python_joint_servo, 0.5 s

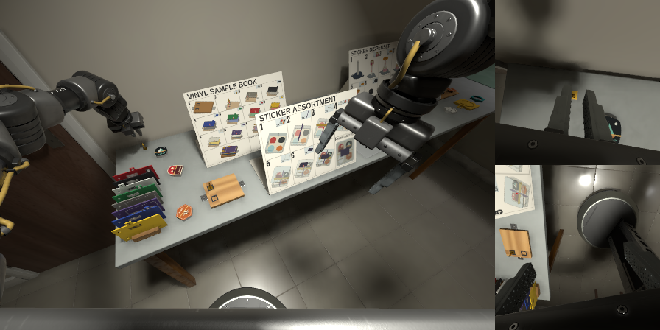R joints 134 39 -98 136 -67 37 -116, 357 -190 342, -3 15 -99, -75 -65 -8, 110. L joints 92 34 -115 48 -53 0 129, 744 474 93, 41 16 -90, 32 -95 -2, 16. Torso joints 776. Base. Head 0 50. Camera 128 0 617, 64 0 -77, 0 -100 0
right.servo_j([2.340, 0.685, -1.717, 2.372, -1.175, 0.654, -2.033])
right.gripper.move(0.110)
left.servo_j([1.601, 0.585, -2.005, 0.844, -0.920, -0.003, 2.245])
left.gripper.move(0.016)
torso.move(0.776)
base.move(0.000, 0.000, 0.000)
head.move(0.002, 0.872)

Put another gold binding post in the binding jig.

right.servo_j([2.339, 0.685, -1.718, 2.372, -1.174, 0.653, -2.034])
left.servo_j([1.558, 0.583, -1.976, 0.836, -0.888, -0.070, 2.324])
base.move(0.000, 0.000, 0.001)
